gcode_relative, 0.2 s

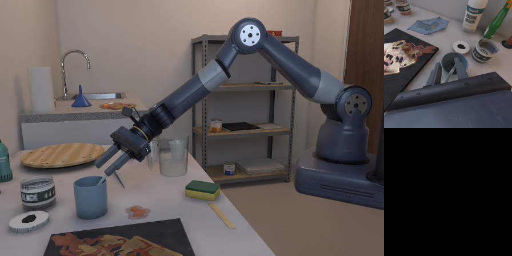R 584 491 128, 25 81 -53, 95 -11 29, 34. Camera -12 1022 390, 51 -84 -20, -86 -52 -1

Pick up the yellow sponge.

G4 P0
